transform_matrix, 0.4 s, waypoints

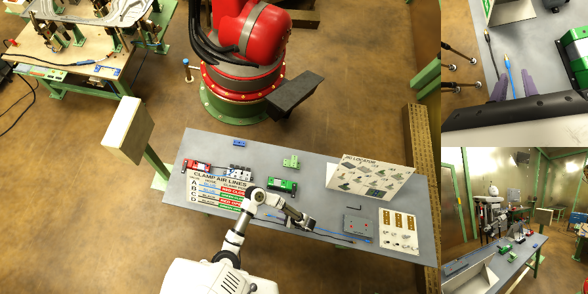R 574 -280 87, 19 56 -80, 98 -9 17, 30. Base. Camera 315 19 1615, 38 10 -92, 22 -98 -2
matrix: -0.018 0.982 0.190 0.574 0.820 -0.095 0.565 -0.280 0.572 0.166 -0.803 0.087; gripper: 0.030
base: 0.000 0.000 0.000

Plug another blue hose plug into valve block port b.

matrix: 0.031 0.999 0.023 0.572 0.702 -0.038 0.711 -0.237 0.712 -0.006 -0.702 0.066
